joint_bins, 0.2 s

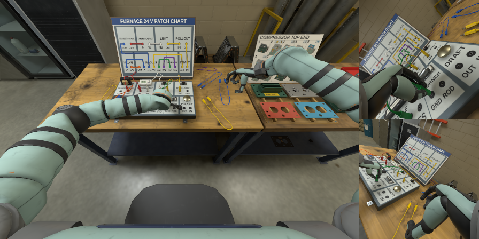R joints 60 71 -47 96 110 -63 39, 550 -232 217, -12 35 -93, 94 34 1, 36, tips 12 6 95, 13 73 95, 5 36 63. L joints 68 34 -71 91 48 -86 104, 582 66 76, 17 5 -98, -98 0 -17, 0, tips 11 -33 104, 22 -44 105, 4 -46 105. Torso joints 273. Base. Head 0 49. Camera 118 -2 571, 58 0 -81, 0 -100 0

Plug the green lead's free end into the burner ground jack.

128 127 128 127 128 128 127 114 128 128 128 128 128 128 128 128 128 126 126 127 124 124 132 127 0 129 127 128 128 129 127 128 128 128 128 128 128 128 128 128
